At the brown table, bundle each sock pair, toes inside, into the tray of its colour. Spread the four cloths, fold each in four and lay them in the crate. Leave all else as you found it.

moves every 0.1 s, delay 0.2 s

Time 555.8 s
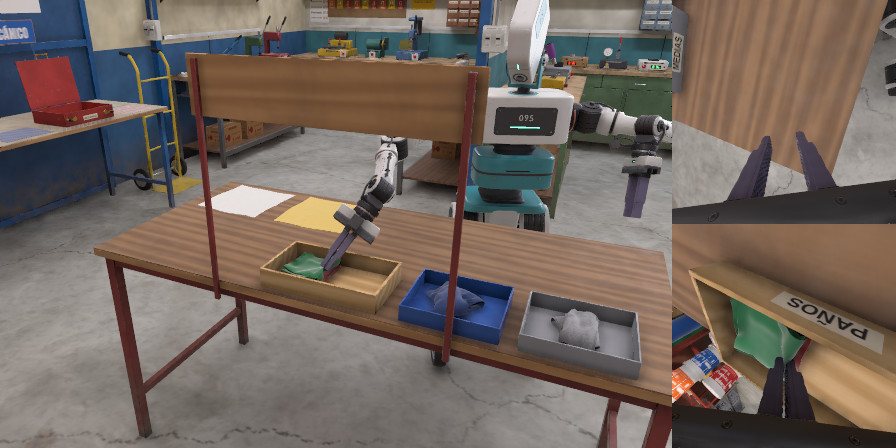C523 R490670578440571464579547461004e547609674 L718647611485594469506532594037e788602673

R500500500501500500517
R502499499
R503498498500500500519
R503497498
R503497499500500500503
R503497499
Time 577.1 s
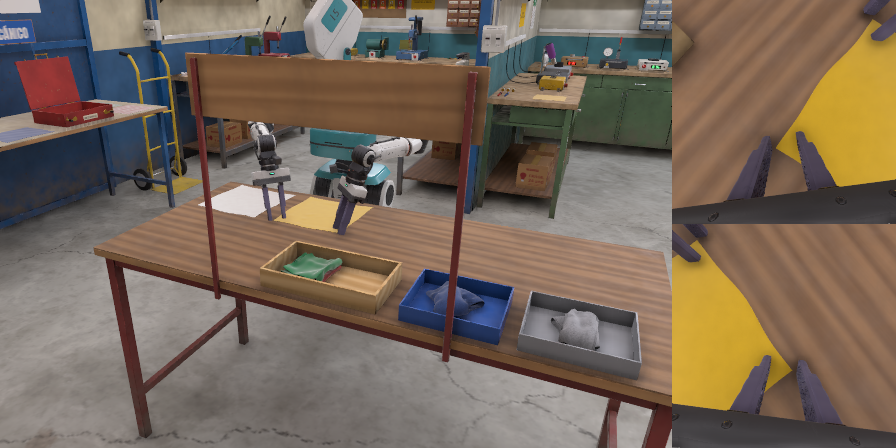C523 R447678688513595472406503467039e425615781 L501678661470595493467497595037e573615720

R503501500500500500486 L498504504500500500489
R504501501 L498504505
R504501501500500500480 L500504503500500500490
R503501501 L499504504500500500490
R503502501500500500491 L499505504500500500495
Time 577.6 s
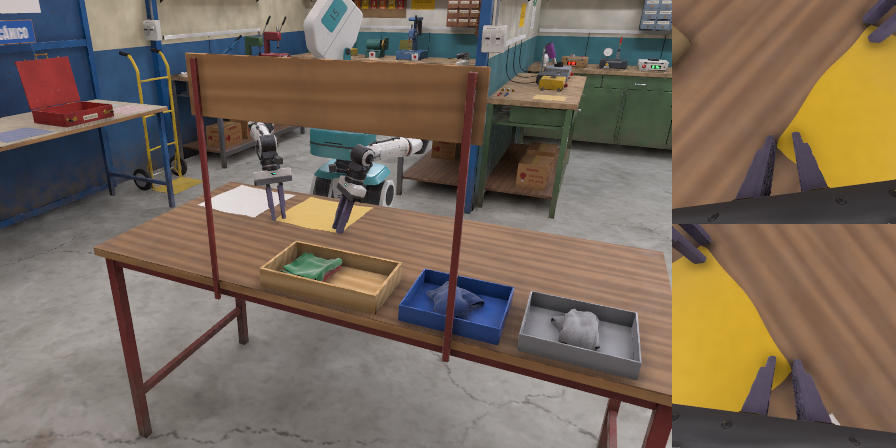C523 R449678688513595472406503467019e425615781 L500678662469595492467497594017e573615720

R504503501500500500491 L499505505
R503503501500500500495 L499505504501500499495
R504503501500500500495 L499505504501500499495
R503504501 L500505503
hold
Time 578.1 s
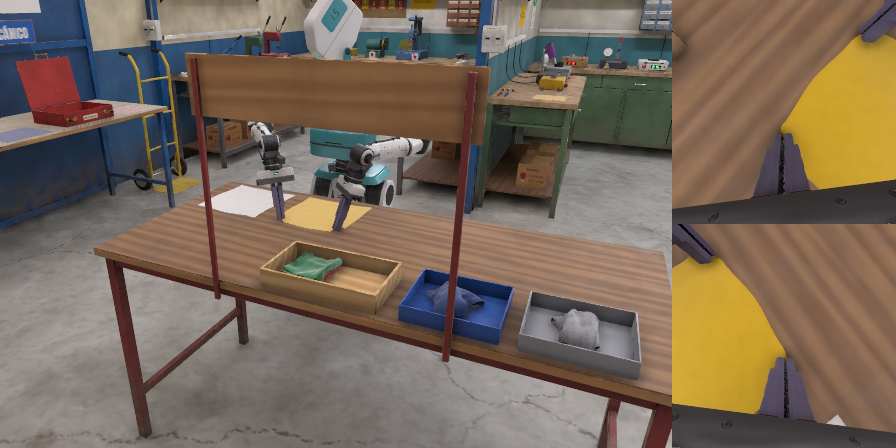C523 R451678689513595471406503467002e425616781 L499678664469595492467497594003e574615721

R501505500 L501506501
hold
hold
R501504500
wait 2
R501499502500498500500 L501501502500502500500
R502494504499497501500 L502496504499503500500
R503486505498495501500 L503487506497505501500
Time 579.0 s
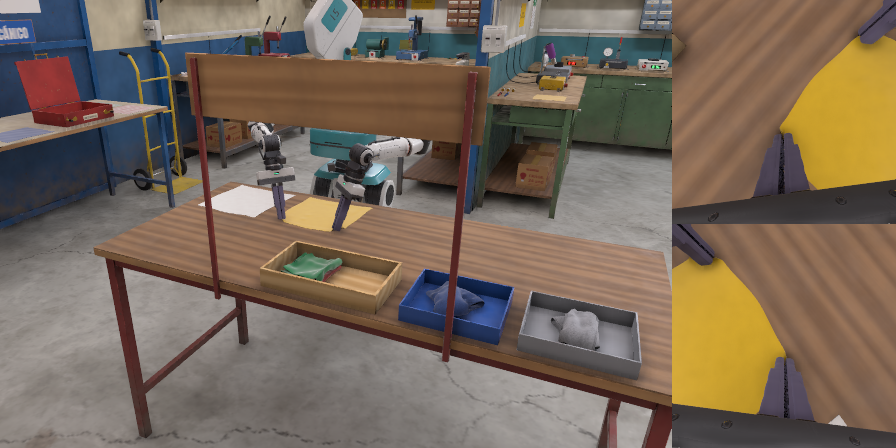C523 R451678689513595471405503467002e425616781 L499678664469595492467497594003e574616721

R504479507497494501500 L503479508496507502500
R506476508496492502500 L504477510496508502500
R506477510495491502500 L505477511496509502500
R506479512494489502500 L506478512495510503500
R507481514494488503500 L506481514494512503500
